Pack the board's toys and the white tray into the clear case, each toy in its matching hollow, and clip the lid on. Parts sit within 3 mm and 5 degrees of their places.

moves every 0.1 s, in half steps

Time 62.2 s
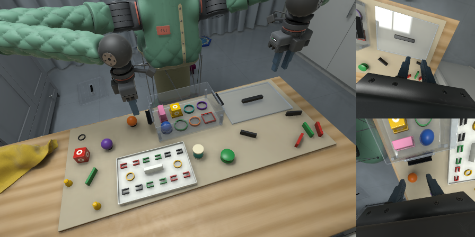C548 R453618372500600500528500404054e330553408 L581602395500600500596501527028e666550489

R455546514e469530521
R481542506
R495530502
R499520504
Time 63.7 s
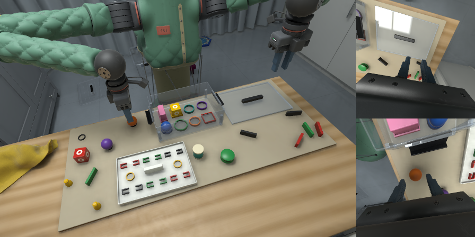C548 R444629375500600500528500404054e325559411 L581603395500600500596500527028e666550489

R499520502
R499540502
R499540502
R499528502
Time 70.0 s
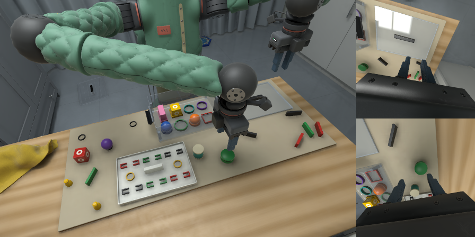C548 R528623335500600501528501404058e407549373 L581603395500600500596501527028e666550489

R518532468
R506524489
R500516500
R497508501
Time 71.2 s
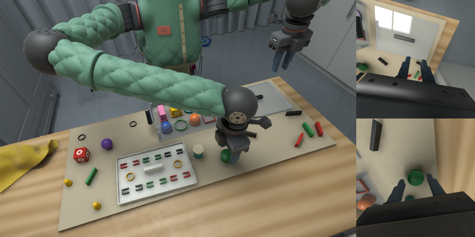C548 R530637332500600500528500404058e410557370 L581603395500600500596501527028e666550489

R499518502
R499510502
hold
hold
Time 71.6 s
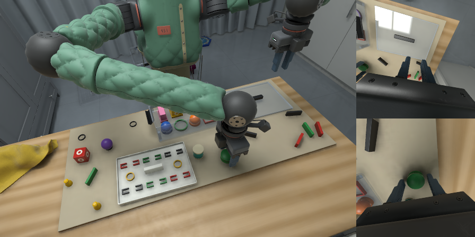C548 R530639333500600500528500404058e411559370 L581603395500600500596501527028e666550489

R497496501500500500478
hold
hold
hold
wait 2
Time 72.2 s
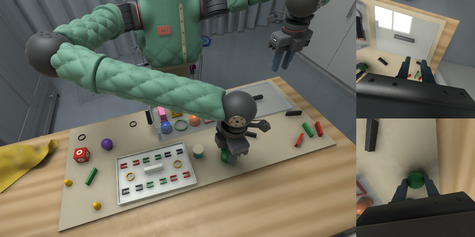C548 R530639332500600500528500404042e411559370 L581603395500600500596501527028e666550489

R494470506
R487442512e494476506
R471426528e477464511
R455426543e459462515
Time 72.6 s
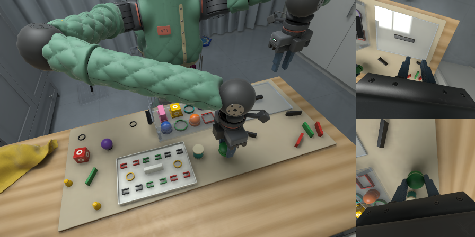C548 R528632334500600500528500404042e407552372 L581603395500600500596501527028e666550489

R441434553e443472516
R432444561e435478517
R427456568e431482520
R429462570e433482523
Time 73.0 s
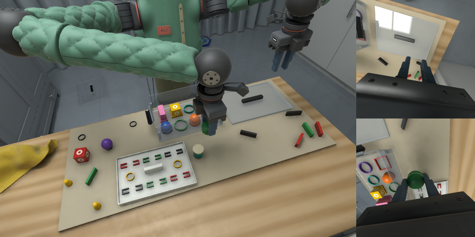C548 R515619346500600499528499404042e391545377 L581602395500600500596501527028e666550489

R426464571
R426468571
R427488568
R434512561
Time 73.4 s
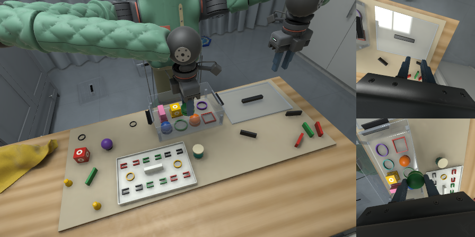C548 R499612362500600499528499404042e373542384 L581603395499600500596501527028e666550489

R456550540e469524504
R481578517e498536489
R496576505e509542482
R499558502e510534484
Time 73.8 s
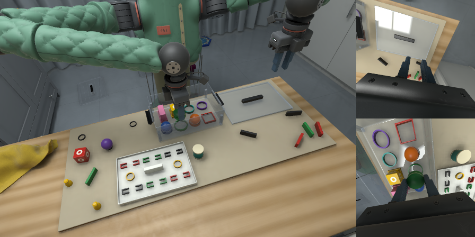C548 R492626369500600500528500404042e369548384 L581603395499600500596501527028e666550489

R497536501e508522490
R497524503
R497514503
R497508501
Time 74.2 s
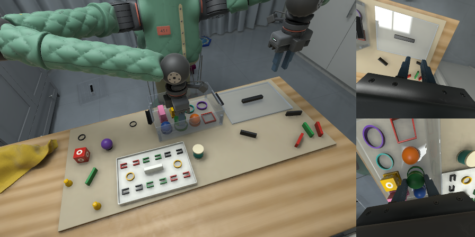C548 R492633369500600500528500404042e369551383 L581602395500600500596501527028e666550489

R497506501
R497504501
R497502501
hold
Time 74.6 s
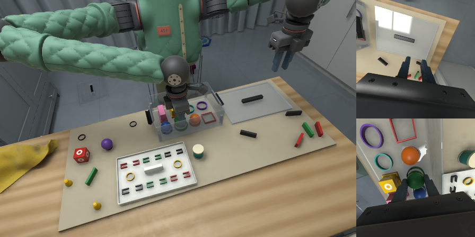C548 R492635369500600500528500404042e369551382 L581603395500600500596501527028e666550489

R499498502
hold
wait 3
R497498501
R497500501
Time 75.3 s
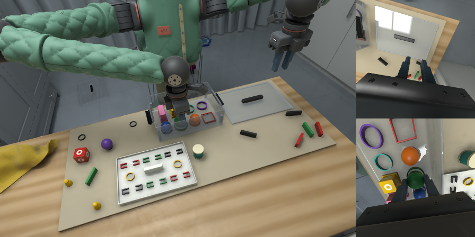C548 R492635369500600500528500404042e369552382 L581603395500600500596501527028e666550489

R499504502
R499506502
R499508502
R497508501
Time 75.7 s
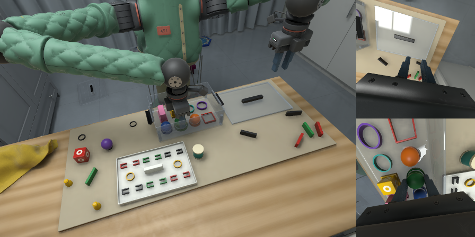C548 R492636369500600500528500404042e370553382 L581603395500600500596501527028e666550489

R497508501
R497506501
R499502502
R499500502
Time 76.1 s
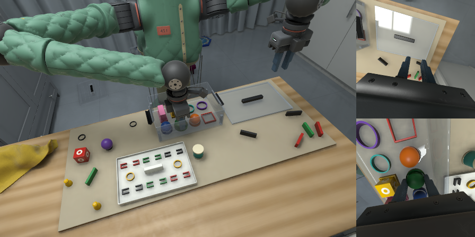C548 R492638369500600500528500404042e370554382 L581603395500600500596501527028e666550489

hold
hold
R497498501500500500510
R497498501500500500508
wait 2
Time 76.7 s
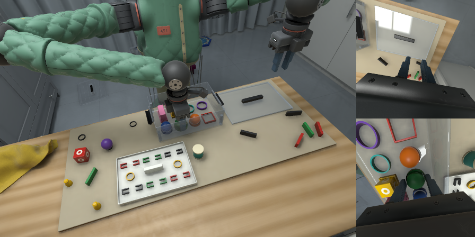C548 R492639369500600500528500404050e370554381 L581603395500600500596501527028e666550489

R497486501
R497458501
R500428500e502472507
R500404500e500456513
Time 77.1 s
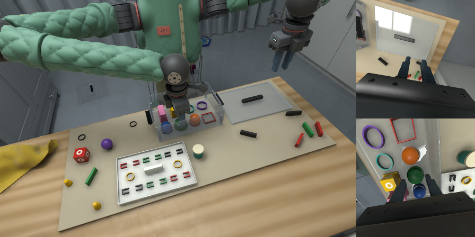C548 R492630368500600500528500404050e369550383 L581603395500600500596501527028e666550489

R504400489e509460510
R517420459e524476498
R530452432e541492485
R539484412e558510474
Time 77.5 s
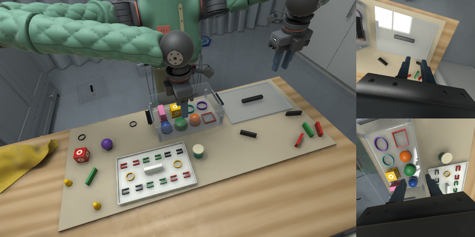C548 R496614360500600500528500404050e373543384 L581602395500600500596501527028e666550489

R542512405e564524468
R541530406e567532466
R534540421e562534469
R522552449
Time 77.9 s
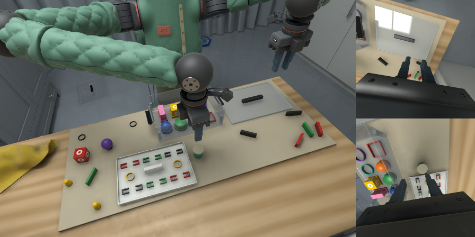C548 R505619340500600501528501404050e385547378 L581603395500600500596501527028e666550489

R511550474
R501540490
R498524499
R499514504
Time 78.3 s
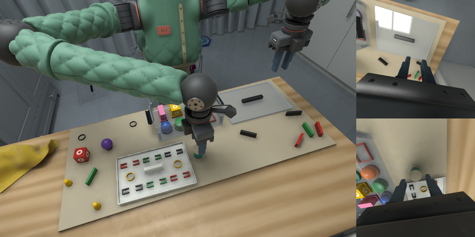C548 R506628337500600500528500404050e387552376 L581603395500600500596501527028e666550489

R499506502
hold
R497498501
hold
hold
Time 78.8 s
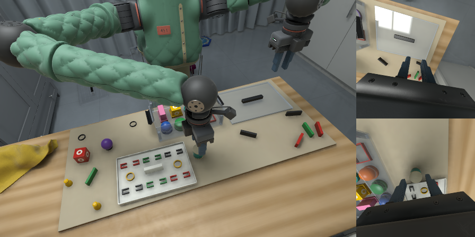C548 R507630337500600500528500404050e388553376 L581603395500600500596501527028e666550489

R497518501
R496538501
R496540501
R497530501
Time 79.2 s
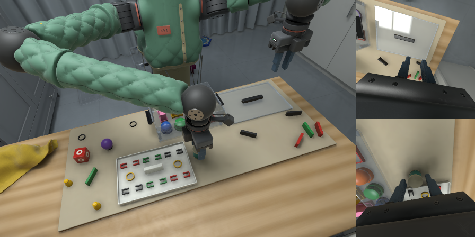C548 R506636337500600500528500404050e388556375 L581603395500600500596501527028e666550489

R499518502e513512494
R499508502
hold
hold
